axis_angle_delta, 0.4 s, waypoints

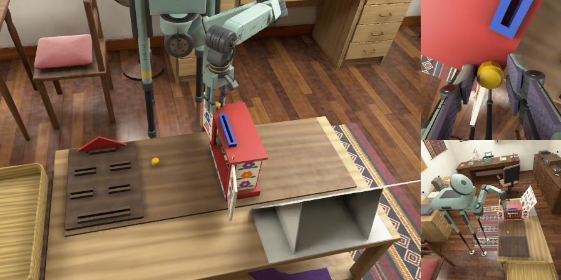R 555 93 978, 0 0 -100, 48 -88 0, 36. Base. Camera 1439 -100 1782, -66 14 -74, 15 99 5

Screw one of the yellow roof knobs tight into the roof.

rotation: 0.00 0.00 1.00 55.3
base: 0.0 0.0 0.0
